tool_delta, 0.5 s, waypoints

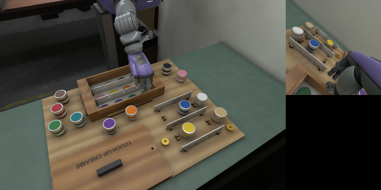R 10 464 463, 1 100 0, 46 0 -89, 12, tips 15 34 122, 24 61 123, 6 61 123, -9 32 78, -18 33 70. Base. Camera 1384, 0 75 66, 100 0 0

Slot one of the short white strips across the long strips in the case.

R591565516500500501501t500500500i500500500m500500500r500500500l500500500 B500500500
